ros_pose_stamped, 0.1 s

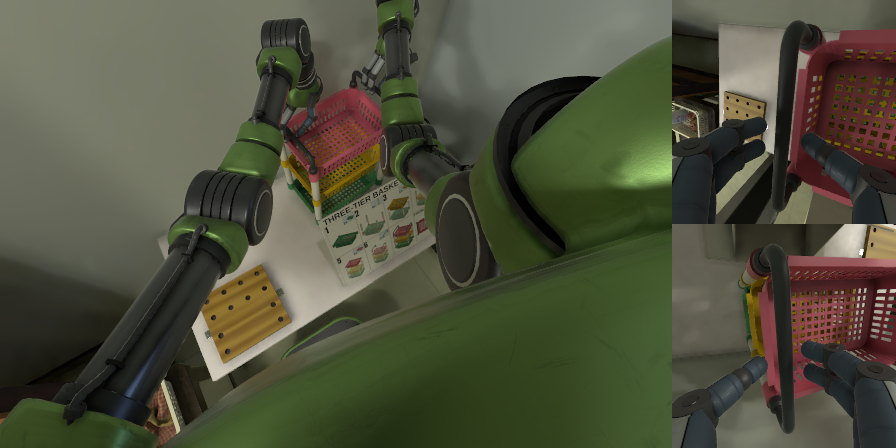R 621 -496 425, -5 35 -94, -12 93 35, 31, tips 0 -24 145, 12 24 147, -12 25 146. L 597 -218 423, -2 39 -92, 6 -92 -39, 31, tips 0 24 145, 12 -24 146, -12 -24 147. Base. Camera 88 -36 1029, 35 -22 -91, -52 -85 0
right_pose: {position: {x: 0.6209, y: -0.4957, z: 0.4250}, orientation: {x: 0.063, y: -0.982, z: -0.177, w: 0.012}}
right_gripper: {position: 0.0308}
right_thumb: {thumb_x: 0.0000, thumb_y: -0.0236, thumb_z: 0.1452}
right_index: {index_x: 0.0115, index_y: 0.0237, index_z: 0.1467}
right_middle: {middle_x: -0.0115, middle_y: 0.0248, middle_z: 0.1464}
left_pose: {position: {x: 0.5973, y: -0.2184, z: 0.4232}, orientation: {x: -0.979, y: -0.032, z: 0.005, w: 0.200}}
left_gripper: {position: 0.0311}
left_thumb: {thumb_x: 0.0000, thumb_y: 0.0242, thumb_z: 0.1451}
left_index: {index_x: 0.0115, index_y: -0.0239, index_z: 0.1463}
left_middle: {middle_x: -0.0115, middle_y: -0.0240, middle_z: 0.1467}
base: {forward: 0.0000, left: 0.0000, turn_left: 0.000}

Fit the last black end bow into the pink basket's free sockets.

right_pose: {position: {x: 0.6196, y: -0.4953, z: 0.4258}, orientation: {x: 0.063, y: -0.982, z: -0.176, w: 0.012}}
right_gripper: {position: 0.0320}
right_thumb: {thumb_x: 0.0000, thumb_y: -0.0248, thumb_z: 0.1452}
right_index: {index_x: 0.0115, index_y: 0.0242, index_z: 0.1463}
right_middle: {middle_x: -0.0115, middle_y: 0.0248, middle_z: 0.1463}
left_pose: {position: {x: 0.5957, y: -0.2181, z: 0.4246}, orientation: {x: -0.979, y: -0.032, z: 0.004, w: 0.200}}
left_gripper: {position: 0.0323}
left_thumb: {thumb_x: 0.0000, thumb_y: 0.0252, thumb_z: 0.1452}
left_index: {index_x: 0.0115, index_y: -0.0242, index_z: 0.1462}
left_middle: {middle_x: -0.0115, middle_y: -0.0247, middle_z: 0.1466}
base: {forward: -0.0001, left: -0.0001, turn_left: 0.000}
